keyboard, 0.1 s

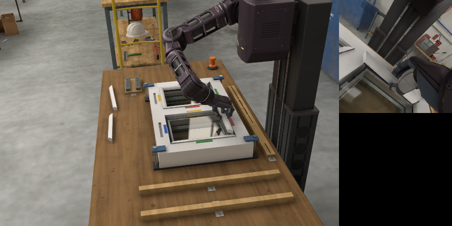R 169 740 1181, 17 98 9, 97 -19 15, 14, tips 13 25 104, 20 51 105, 5 51 105, -9 35 47, -18 35 43. Base. Camera 1675, -3 52 85, 100 5 0

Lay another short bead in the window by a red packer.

> d2 f1 s4 x14
